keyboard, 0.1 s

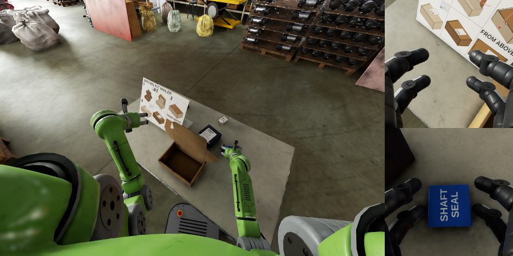R 245 770 392, 8 69 72, 99 0 -11, 60, tips 18 -38 147, 18 37 146, -18 37 146, -18 -38 147. L -276 501 425, -4 71 71, 100 0 6, 45, tips 18 31 146, 18 -31 147, -18 -31 147, -18 31 147. Base. Camera 802, 0 81 59, 100 0 0

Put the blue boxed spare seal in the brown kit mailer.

R> x8 thumb 0 -5 1 index 0 8 1 middle 0 8 1 ring 0 -9 1
